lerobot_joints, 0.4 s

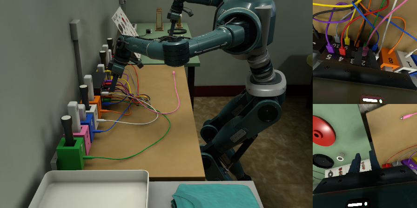R joints 87 74 -77 116 87 -90 33, 433 -330 180, 22 3 -98, -15 99 0, 26. L joints 85 56 -91 95 70 -74 57, 552 314 89, 33 8 -94, -25 97 0, 16. Torso joints 314. Base. Camera 24 1534 638, 24 -87 -43, -97 -25 -2
{"right_j1.pos": 87.3, "right_j2.pos": 73.6, "right_j3.pos": -76.5, "right_j4.pos": 115.8, "right_j5.pos": 87.0, "right_j6.pos": -89.6, "right_j7.pos": 33.2, "right_grip.pos": 24, "left_j1.pos": 84.7, "left_j2.pos": 55.7, "left_j3.pos": -90.8, "left_j4.pos": 95.4, "left_j5.pos": 69.8, "left_j6.pos": -73.6, "left_j7.pos": 57.5, "left_grip.pos": 14, "t1.pos": 314.2, "forward.pos": 0.0, "left.pos": 0.0, "turn_left.pos": 0.0}

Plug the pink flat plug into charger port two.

{"right_j1.pos": 87.3, "right_j2.pos": 73.6, "right_j3.pos": -76.5, "right_j4.pos": 115.8, "right_j5.pos": 87.0, "right_j6.pos": -89.6, "right_j7.pos": 33.3, "right_grip.pos": 24, "left_j1.pos": 84.4, "left_j2.pos": 54.9, "left_j3.pos": -90.5, "left_j4.pos": 92.4, "left_j5.pos": 70.3, "left_j6.pos": -72.9, "left_j7.pos": 55.2, "left_grip.pos": 0, "t1.pos": 314.2, "forward.pos": 0.0, "left.pos": 0.0, "turn_left.pos": 0.0}
